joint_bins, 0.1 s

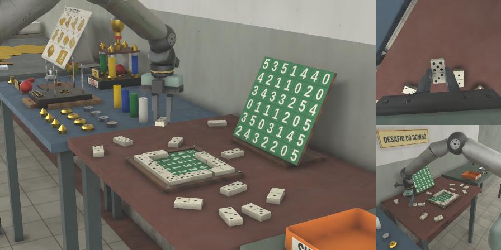R joints -19 56 3 68 -3 57 -22, 654 234 62, 0 0 -100, 70 -71 0, 27. Torso joints 501. Base. Camera -6 -1122 475, 46 84 -28, 88 -48 0

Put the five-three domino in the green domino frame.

140 123 134 138 123 123 100 1 128 128 128 128
